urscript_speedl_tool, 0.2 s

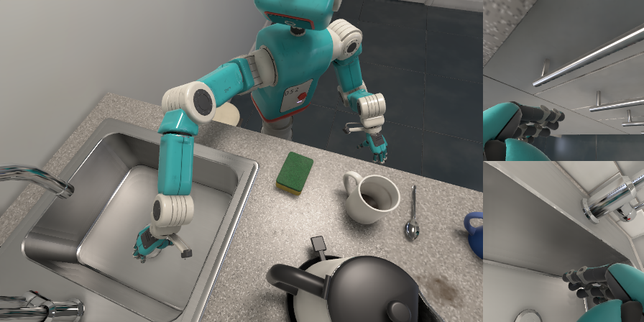R -219 567 103, -2 100 0, -89 -2 -45, 63, tips 10 -8 81, 14 69 82, 3 70 83, -8 70 80, -19 69 68. L 346 674 393, 0 100 0, -41 0 91, 63, tips 10 8 81, 14 -69 82, 3 -70 83, -8 -70 80, -19 -69 68. Camera 740, -5 86 50, 100 6 0

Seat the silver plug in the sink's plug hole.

speedl(in_tool([0.000, 0.001, 0.075, 0.00, 0.00, 0.00]), a=5) # right
rq_move(0) # right
set_thumb([0.000, 0.000, 0.000]) # right
set_index([0.000, 0.000, 0.000]) # right
set_middle([0.000, 0.000, 0.000]) # right
set_ring([0.000, 0.000, 0.000]) # right
set_little([0.000, 0.000, 0.000]) # right
speedl(in_tool([-0.001, 0.004, 0.079, 0.00, 0.00, 0.00]), a=5) # left
rq_move(0) # left
set_thumb([0.000, 0.000, 0.000]) # left
set_index([0.000, 0.000, 0.000]) # left
set_middle([0.000, 0.000, 0.000]) # left
set_ring([0.000, 0.000, 0.000]) # left
set_little([0.000, 0.000, 0.000]) # left
